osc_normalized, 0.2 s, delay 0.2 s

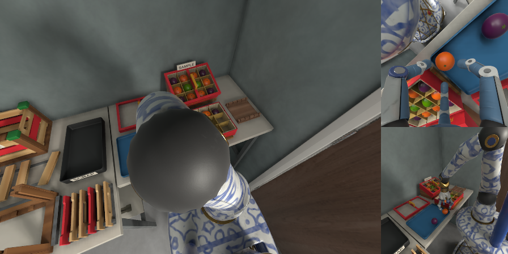R 320 117 76, 1 -1 -100, 91 42 1, 60, tips 0 -38 147, 33 19 147, -33 19 147. Base. Head -16 56. Camera 8 132 672, 54 -15 -83, -27 -96 0

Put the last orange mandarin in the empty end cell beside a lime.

[-0.007, 0.010, -0.059, 0.003, 0.013, 0.012, 0.16, 0.000, 0.000, 0.000, 0.000, 0.000, 0.000, 0.000, 0.000, 0.000, 0.000, 0.000, 0.000, 0.000, 0.000]
